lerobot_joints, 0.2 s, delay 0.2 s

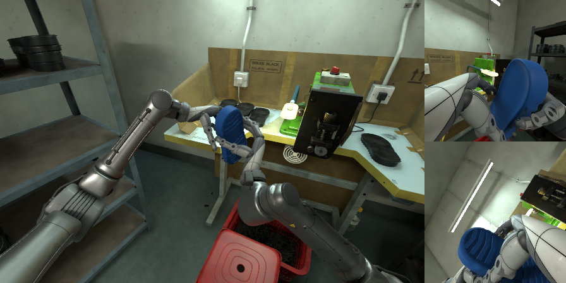R joints 31 28 -32 128 136 56 -34, 655 -62 999, 72 63 27, 56 -77 31, 80, tips 10 -3 135, 26 93 136, 7 94 135, -11 96 131. L joints 59 24 -22 88 88 -69 14, 688 -51 958, -34 -63 -70, -66 69 -30, 104, tips 9 10 133, 25 -111 135, 7 -113 135, -11 -43 71. Torso joints 558. Base. Head 0 32. Camera 145 0 1278, 84 0 -54, 0 -100 0
{"right_j1.pos": 30.5, "right_j2.pos": 28.3, "right_j3.pos": -32.0, "right_j4.pos": 127.8, "right_j5.pos": 136.3, "right_j6.pos": 55.9, "right_j7.pos": -34.5, "right_grip.pos": 78, "right_thumb_x.pos": 9.8, "right_thumb_y.pos": -2.7, "right_thumb_z.pos": 134.6, "right_index_x.pos": 25.7, "right_index_y.pos": 93.5, "right_index_z.pos": 135.9, "right_middle_x.pos": 7.0, "right_middle_y.pos": 94.4, "right_middle_z.pos": 135.5, "right_ring_x.pos": -10.6, "right_ring_y.pos": 96.3, "right_ring_z.pos": 131.1, "left_j1.pos": 59.1, "left_j2.pos": 23.6, "left_j3.pos": -21.6, "left_j4.pos": 87.8, "left_j5.pos": 88.1, "left_j6.pos": -69.1, "left_j7.pos": 14.1, "left_grip.pos": 100, "left_thumb_x.pos": 8.7, "left_thumb_y.pos": 10.2, "left_thumb_z.pos": 133.0, "left_index_x.pos": 25.4, "left_index_y.pos": -110.9, "left_index_z.pos": 135.4, "left_middle_x.pos": 6.6, "left_middle_y.pos": -113.0, "left_middle_z.pos": 135.2, "left_ring_x.pos": -10.6, "left_ring_y.pos": -43.4, "left_ring_z.pos": 70.9, "t1.pos": 558.4, "forward.pos": 0.0, "left.pos": 0.0, "turn_left.pos": 0.0, "pan.pos": 0.0, "tilt.pos": 32.2}

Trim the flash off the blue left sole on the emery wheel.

{"right_j1.pos": 30.5, "right_j2.pos": 28.3, "right_j3.pos": -32.0, "right_j4.pos": 127.8, "right_j5.pos": 136.3, "right_j6.pos": 55.9, "right_j7.pos": -34.5, "right_grip.pos": 63, "right_thumb_x.pos": 1.3, "right_thumb_y.pos": 24.4, "right_thumb_z.pos": 135.6, "right_index_x.pos": 24.7, "right_index_y.pos": 75.9, "right_index_z.pos": 134.5, "right_middle_x.pos": 6.9, "right_middle_y.pos": 85.4, "right_middle_z.pos": 134.5, "right_ring_x.pos": -10.8, "right_ring_y.pos": 90.4, "right_ring_z.pos": 131.4, "left_j1.pos": 58.0, "left_j2.pos": 23.2, "left_j3.pos": -22.8, "left_j4.pos": 90.6, "left_j5.pos": 86.1, "left_j6.pos": -68.2, "left_j7.pos": 16.0, "left_grip.pos": 100, "left_thumb_x.pos": 8.5, "left_thumb_y.pos": 10.9, "left_thumb_z.pos": 132.6, "left_index_x.pos": 25.5, "left_index_y.pos": -111.7, "left_index_z.pos": 134.8, "left_middle_x.pos": 7.0, "left_middle_y.pos": -112.4, "left_middle_z.pos": 136.0, "left_ring_x.pos": -10.6, "left_ring_y.pos": -43.8, "left_ring_z.pos": 70.2, "t1.pos": 558.5, "forward.pos": 0.0, "left.pos": 0.0, "turn_left.pos": 0.0, "pan.pos": 0.0, "tilt.pos": 32.2}
